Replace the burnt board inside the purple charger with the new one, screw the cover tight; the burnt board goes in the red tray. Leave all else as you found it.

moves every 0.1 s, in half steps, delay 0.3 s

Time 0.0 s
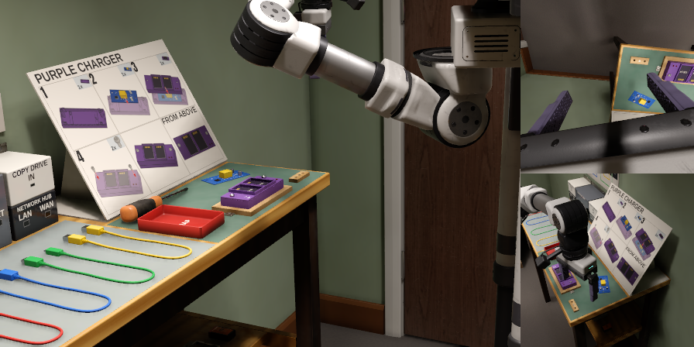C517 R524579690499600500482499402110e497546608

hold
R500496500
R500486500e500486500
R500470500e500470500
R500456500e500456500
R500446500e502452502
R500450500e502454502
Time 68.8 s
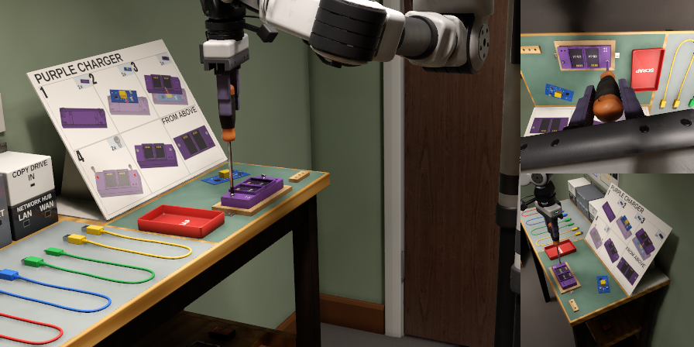C517 R481583625499600501490500401033e526536547

R497504505500376498500
R496504503500376498500
R496504503500378498500e501488504
R496504501500376498500e496502503
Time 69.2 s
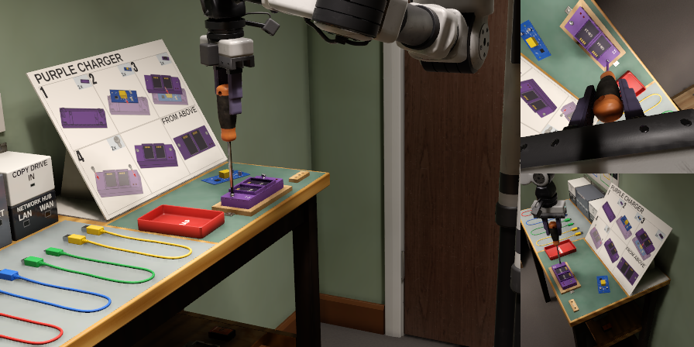C517 R481583626500600500569500428033e527528549

R496502501500376498500e498498502
R496500499500376500500e500498500
R496500499500376500500e500498500
R495498497500378498500e499506496
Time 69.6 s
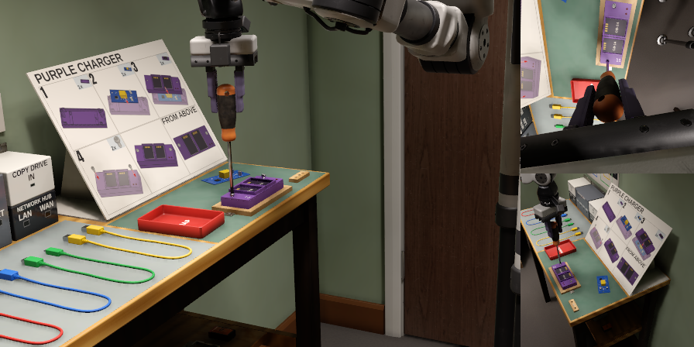C517 R480583626500600499600500506033e528526550

R497498496500378498500
R499498496500380500500e504500497
R499498496500380500500e506498497
R499500496500380498500e499512494
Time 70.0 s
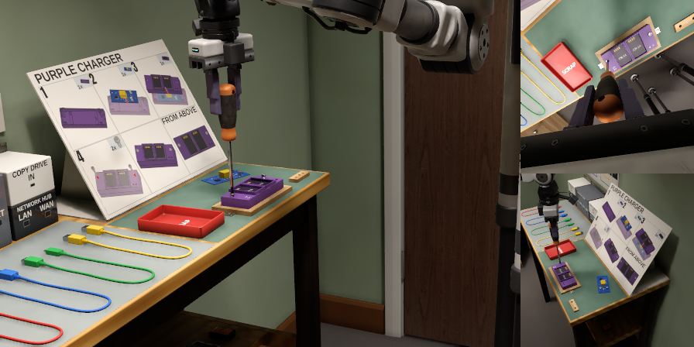C517 R479583626501600500559499581033e528525550

R499502496500378498500e504498497
R501504496500378498500e503504495
R503504495500378498500e508498497
R504504497500380498500e508494497
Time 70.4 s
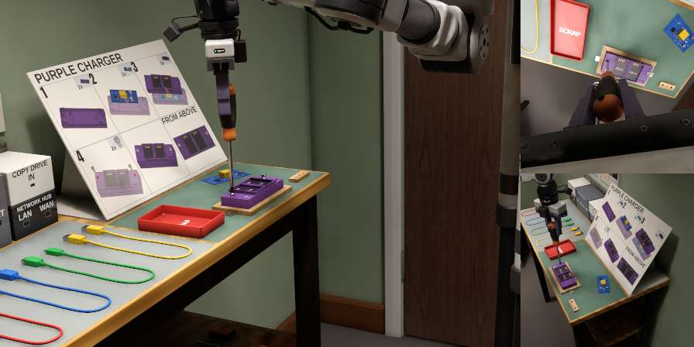C517 R479583625501600501477500597033e528526549

R504504497500388498500e506498497
R504504499500426500500e503506495
R502504500500470500500
hold
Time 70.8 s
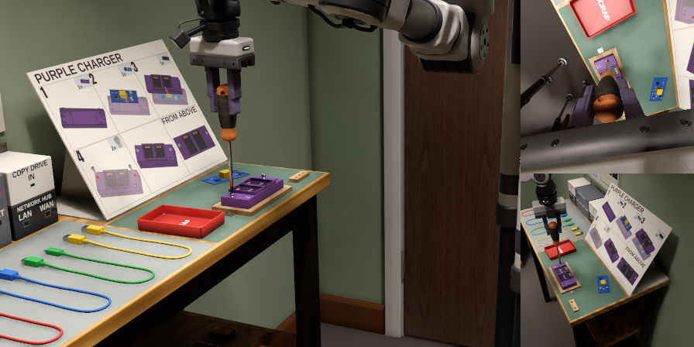C517 R479583624500600501412500547033e530525548

hold
R500492500500508498500
R498484500500524500500
R498484500500562500500
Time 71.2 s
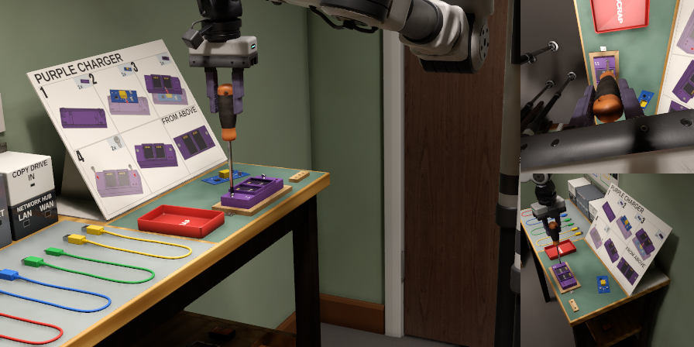C517 R480583624500600501406499535033e530525548

R498492502500600500500
R496500503500620500500
R497500505500624502500
R499500504500624502500e480548500
